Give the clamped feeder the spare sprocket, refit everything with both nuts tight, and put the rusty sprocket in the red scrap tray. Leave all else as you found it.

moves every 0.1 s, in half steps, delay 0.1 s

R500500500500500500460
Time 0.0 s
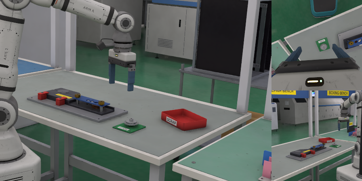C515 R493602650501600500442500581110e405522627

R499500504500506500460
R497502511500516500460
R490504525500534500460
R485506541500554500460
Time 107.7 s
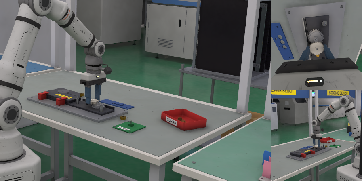C515 R461639719499600501438500422046e415529656

R500502500
hold
hold
R500502500500500500515
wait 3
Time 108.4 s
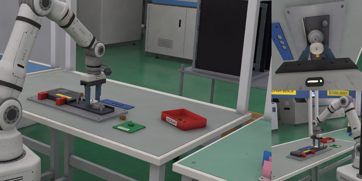C515 R461639719500600501438500422054e415529656

hold
hold
R500492500
R500476500
R508464506
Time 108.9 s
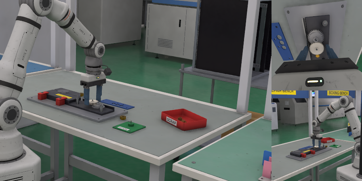C515 R461638719500600501438500422061e415529656

R522458515
R542464531500500500507
R563476547
R576488558
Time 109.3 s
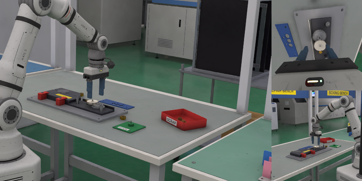C515 R465631722500600501438500422061e416529656

R583498562
R581506561
R580516559
R568532551
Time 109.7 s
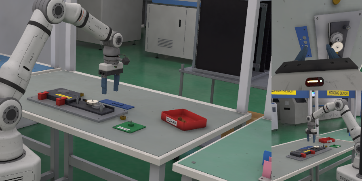C515 R481630735499600500438500422068e427538667

R550548537
R528550522
R513538509
R503522503
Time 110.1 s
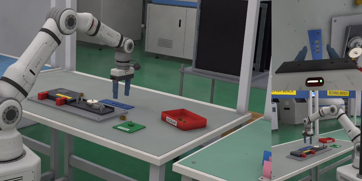C515 R491638743499600500438500422068e436548676

hold
hold
hold
R500506498
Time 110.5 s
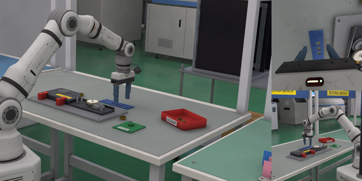C515 R492641743500600501438500422068e436549677

R500514498
R500524498
R500528500
R500526500
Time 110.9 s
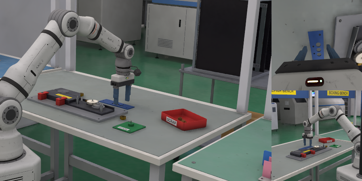C515 R492645743500600501438500422068e437549677

R500518500
R500508500
R500504500
R500502500500500500460
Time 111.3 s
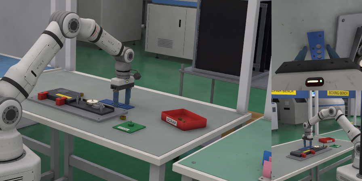C515 R492648743500600501438500422068e437551678

R500502500500500500460
R500502500500500500460
R498502499500500500460
R498502499498500500490
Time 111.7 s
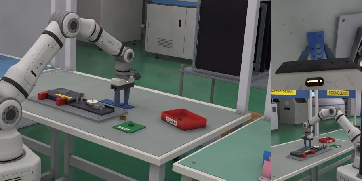C515 R492648743500600501438501422051e437550678

R500502500498500500490
R500502500500500500490
hold
hold
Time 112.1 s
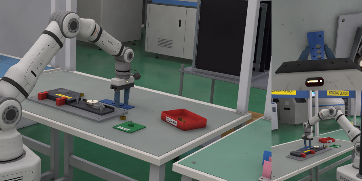C515 R492648743500600501438501422051e437550678

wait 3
R500490500
R500476500
R495450495
R486430485
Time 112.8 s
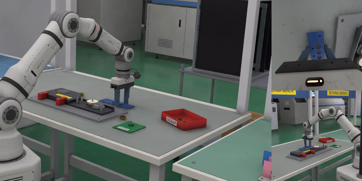C515 R492645743500600501438501422051e436549677

R471422466
R455430449
R442452432
R434474421
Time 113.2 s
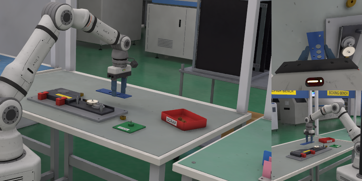C515 R487632737500600501438501422051e430541670

R431492418
R429498418
R435502427
R448506438
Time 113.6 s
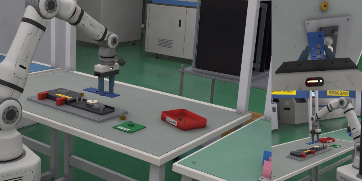C515 R472629719500600501438501422051e416529653

R465510459
R482510478
R492506492
hold
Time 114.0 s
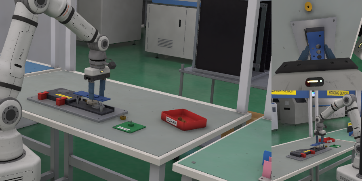C515 R466631712500600501438501422051e413527649

hold
hold
hold
R502506500
R502512500500502502500
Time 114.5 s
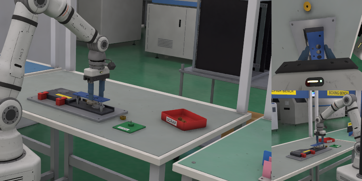C515 R465631711500600501438501422051e413526649

R500518500
R500516500
R500516500
R500514500
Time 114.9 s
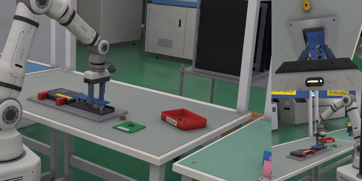C515 R466635711499600501437500422051e414527651

R500510500
hold
hold
R500504500500500500514
hold
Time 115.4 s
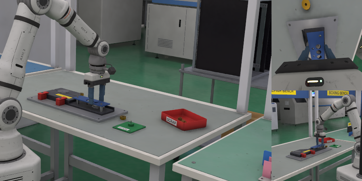C515 R466636711499600501437500422051e415528651

hold
hold
R500490498
R500474498
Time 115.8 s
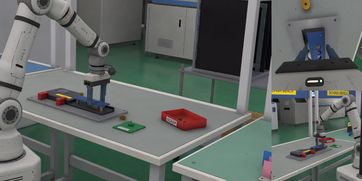C515 R466637711499600501437500422065e415528651

R496466509500498498500
R490470527500492500500
R481482556500484500474
R472490581500476500500
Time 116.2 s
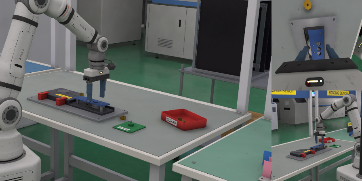C515 R465631713500600501439500421065e413527650

R468494596500470500500
R465496603500468500500
R464500605500468500500
R462500608500468500500
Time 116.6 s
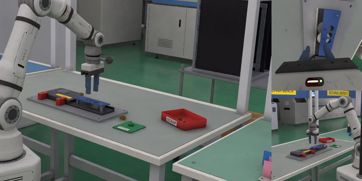C515 R459630731500600500455500411043e414530660

R464500607502468501500
R464500605502470501500
R464502605502470501500
R464506605500468500500
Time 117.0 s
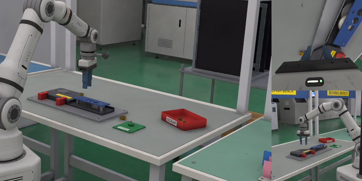C515 R451630753499600500476500403039e415537674

R466516599500470500500
R471532585502474500500
R479542559502482501500
R491540529
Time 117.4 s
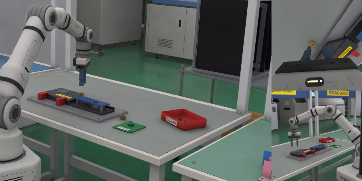C515 R443634774500600500498500400039e414550690

R498526509502498500500
hold
R500502500
R500500500500500500500
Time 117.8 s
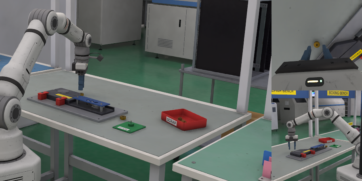C515 R442639776499600500500500400039e414551692

hold
hold
R500506500
R500516500
R500530500
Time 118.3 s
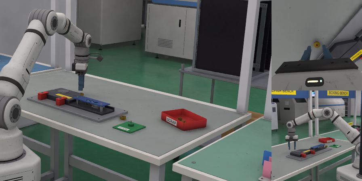C515 R442640776499600500500500400039e414551692

R500536500
R500532500
R500522500
hold
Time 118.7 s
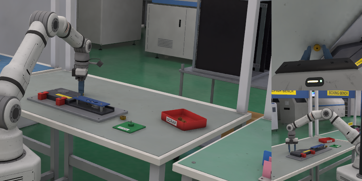C515 R442646776499600500500500400039e415553694

hold
hold
R500500498500500500460
hold
hold
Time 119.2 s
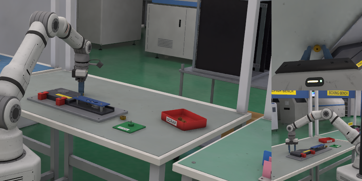C515 R442647776499600500500500400038e415553694

hold
hold
hold
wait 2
R500486500
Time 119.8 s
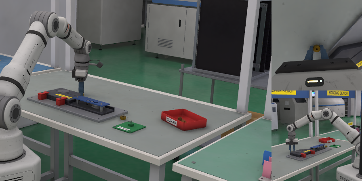C515 R442647776499600500500500400023e415553694

R500472498
R500446492500496500500
R501428479500490500500
R501422452500480500500
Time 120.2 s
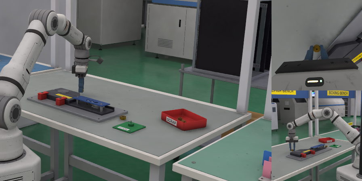C515 R442640775499600500502500400023e415552692

R501434428500472500500
R503458409500464500500
R503480401498460500500
R502494397498458500500
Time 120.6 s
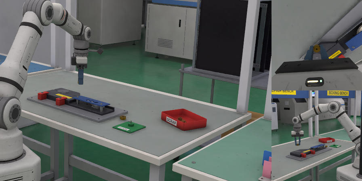C515 R443629758500600501527501404023e412538676

R502498397499458502500
R502498397500456502500
R502500399500458500500
R500502407500462500500
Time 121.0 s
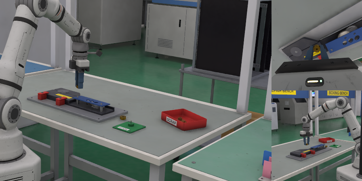C515 R444628740499600501551501414023e410531665

R500506422498468500500
R501510446498478500500
R501512471498488500500
R502508489
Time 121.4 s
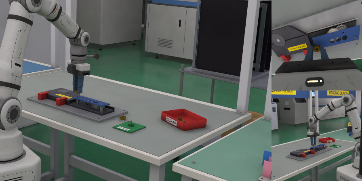C515 R444630725499600500567501426023e407526653

hold
R500498500
hold
hold
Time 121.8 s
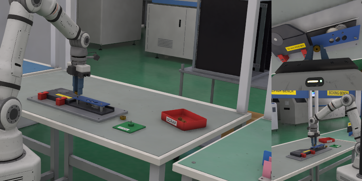C515 R444631725499600499567500426023e407526653

R500506500
R500512500
R500516500
R502512500500502500500
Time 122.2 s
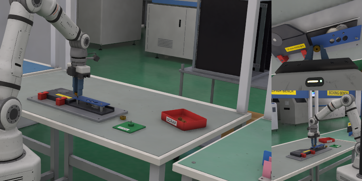C515 R444632725499600499567500426023e407527654

R500508500500518498500
R500502500500540498500
R500502500500574500500
R500502500500602498500
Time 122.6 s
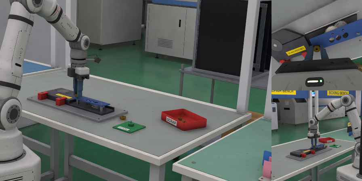C515 R444633725499600500553500415023e407527654

R500502500500616498500
R500502500500620498500
R500502500500620498500
R500502500500620498500
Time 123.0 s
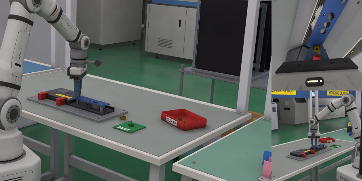C515 R444633725499600501466501406023e407527654

R500502500498620499500
R500502500498620499500
R500502500498620499500
R500502500500620500500
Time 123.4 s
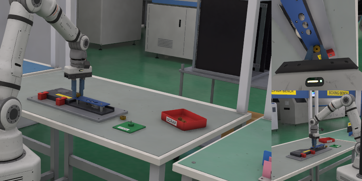C515 R444633725500600501412500452023e407527654

R500502500500620500500
R500502500498620499500
R500502500498620499500
R500502500498620500500
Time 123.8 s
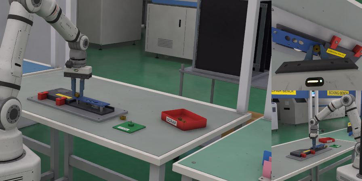C515 R444633725501600501405500532023e407527654

R500502500500620498500
R500502500500620498500
R502502500498620499500
R502502500498620500500
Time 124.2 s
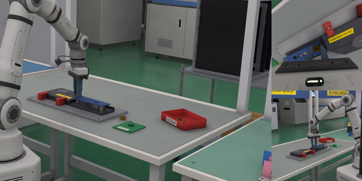C515 R444633725501600500470500595023e407527654

R502502500498620499500
R502502500498620499500
R500502500498620499500
R500502500498620499500
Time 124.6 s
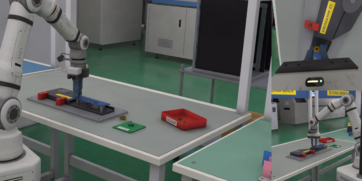C515 R444633725500600500541500591023e407527654

R500502500498620499500
R500502500498618500500
R500502500500618500500
R500502500498614499500
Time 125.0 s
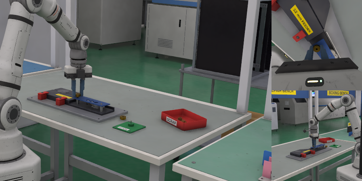C515 R444633725500600500598500521023e407527654

R500502500498594500500
R500502500500564500500
R500502500500534500500
hold
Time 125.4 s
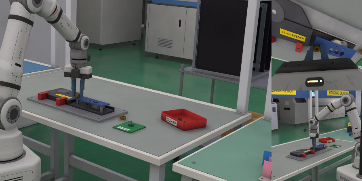C515 R444633725499600500597500474023e407527654

hold
hold
R500502500500500500510
R500502500500500500508
hold
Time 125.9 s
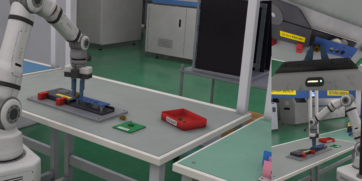C515 R444634725499600500596500471026e407527654

hold
R500500500500484500500
R500500500500456500500
R500500500500426500500
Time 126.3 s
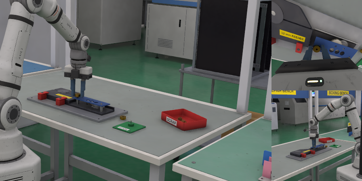C515 R444634725499600499599500484031e407527655

R500500498500400500500
R500500500500386502500
R500498500500382502500
R500498500500382502500
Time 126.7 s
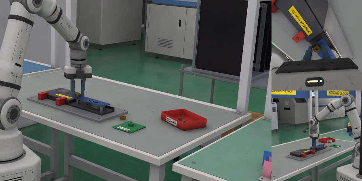C515 R444634725500600499589501546031e407527655

R500498500502380500500
R500500500502380500500
R500500500500380500500
R500500500498382500500
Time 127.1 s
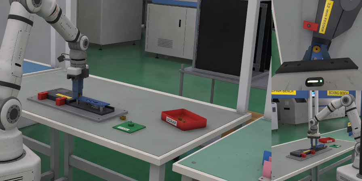C515 R444634725501600500526500597031e407527654

R500500500500382502500
R500500500500380502500
R500498500500380502500
R500498500500380500500
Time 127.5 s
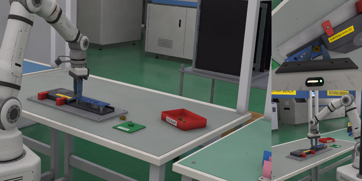C515 R444634725501600500446500584031e407527654

R500500500500382500500
R500500500500382500500
R498498500500380502500
R498498500500380502500
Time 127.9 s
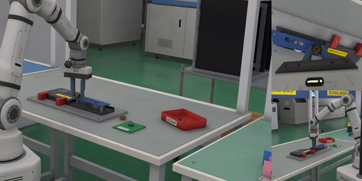C515 R444634725501600500402501518031e407527654

R500498500500380500500
R500500500500382500500
R500500500500382502500
R500500498500382502500
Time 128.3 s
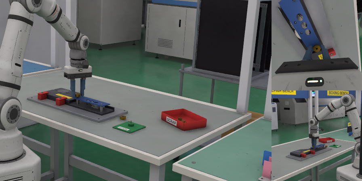C515 R444633725500600500421500439031e407527654

R500500500502380501500
R500500500502380500500
R500498500500380500500
R500498498500390500500
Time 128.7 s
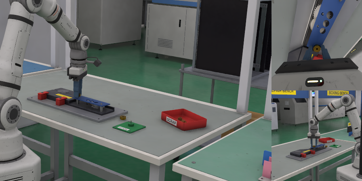C515 R444634725499600501492500400031e407527654

R500500500500408502500
R500500500500436500500
R500500500500468500500
hold
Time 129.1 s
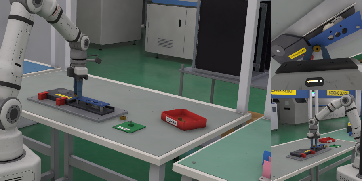C515 R444633725499600499548500412031e407527654

hold
R500500500500500500481
hold
hold
hold
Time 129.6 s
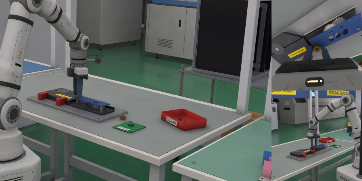C515 R444633725499600500548500412024e407527654

hold
hold
R500500502500516500500
R500500502500544500500
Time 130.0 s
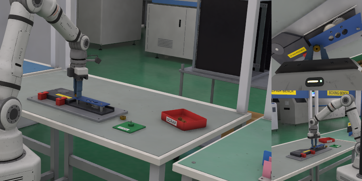C515 R444633725499600500548500412023e407527654

R500500502500576500500
R500500502500600498500
R500500502500614498500
R500500502500620498500
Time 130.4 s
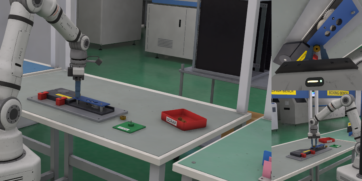C515 R444633725499600500505500400023e407527654

R500500500500620498500
R500500500500620498500
R500500500500620498500
R500500500498620499500
